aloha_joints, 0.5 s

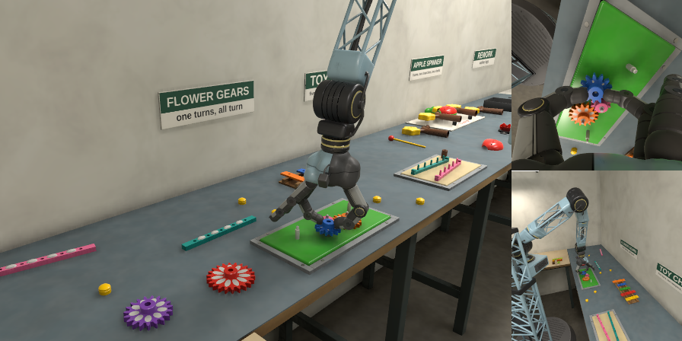R joints 70 53 38 130 93 -29 -104, 444 -288 43, 3 -2 -100, 81 -58 3, 22, tips 0 -25 158, 30 117 164, 0 20 160, -30 111 168. Torso joints 586. Base. Camera 765 534 478, -18 -93 -33, -98 19 0
[1.229, 0.926, 0.657, 2.265, 1.620, -0.505, -1.821, 0.14, 0.000, -0.025, 0.158, 0.030, 0.117, 0.164, 0.000, 0.020, 0.160, -0.030, 0.111, 0.168, 0.586, 0.000, 0.000, 0.000]

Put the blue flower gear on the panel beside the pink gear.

[1.222, 0.956, 0.646, 2.257, 1.569, -0.507, -1.782, 0.05, 0.000, -0.024, 0.157, 0.030, 0.117, 0.164, 0.000, 0.017, 0.159, -0.030, 0.111, 0.168, 0.586, 0.000, 0.000, 0.000]
